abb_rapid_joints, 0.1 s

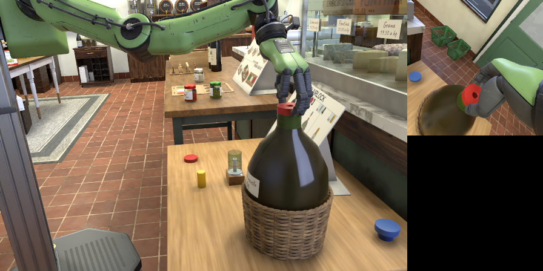R joints 49 53 47 -89 62, 459 -712 323, 1 0 -100, -19 -98 -1, 42, tips 15 17 124, 23 74 125, 6 75 124, -10 43 56. Torso joints 713. Base. Camera -8 -1211 510, 43 83 -35, 88 -48 -5
MoveAbsJ [48.9,52.6,46.5,-89.1,61.7], vmax, fine, tool0;
g_MoveTo 42.5;
Set_thumb [14.8,17.3,124.2];
Set_index [22.6,74.4,125.1];
Set_middle [5.7,75.1,124.4];
Set_ring [-10.1,42.7,56.3];
Set_torso [712.6];
Set_base [0.0,0.0,0.0];

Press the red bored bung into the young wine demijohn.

MoveAbsJ [48.7,52.4,46.3,-89.3,61.6], vmax, fine, tool0;
g_MoveTo 27.5;
Set_thumb [19.9,63.3,106.3];
Set_index [20.5,50.0,118.3];
Set_middle [5.5,51.7,116.0];
Set_ring [-10.2,42.7,56.4];
Set_torso [711.6];
